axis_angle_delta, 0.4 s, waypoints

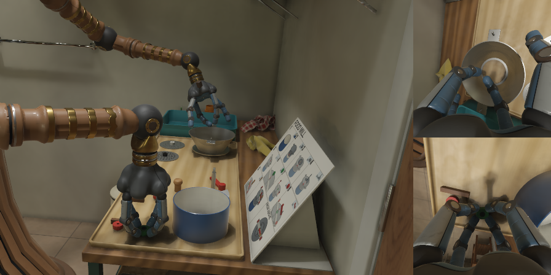R 660 -158 829, 0 0 -100, 92 -38 -1, 27, tips 0 -22 178, 23 0 178, 0 24 178, -23 0 178. L 692 514 942, 46 -30 -83, -52 -85 2, 195, tips 0 122 172, 15 0 179, 0 -104 178, -15 0 179. Base. Camera 958 -901 1337, -19 93 -31, 97 22 6

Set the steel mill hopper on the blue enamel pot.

right position: 0.0 -0.1 0.2; rotation: 0.03 -0.28 -0.96 0.1; gripper: 0.9; thumb: 0.0 0.9 -0.5; index: -1.4 0.0 -0.7; middle: 0.0 -1.4 -0.7; ring: 1.4 0.0 -0.7
left position: 0.0 0.0 0.0; thumb: 0.0 0.8 -0.4; index: 0.0 0.0 0.0; middle: 0.0 -1.1 -0.4; ring: 0.0 0.0 0.0
base: 0.0 0.0 0.0
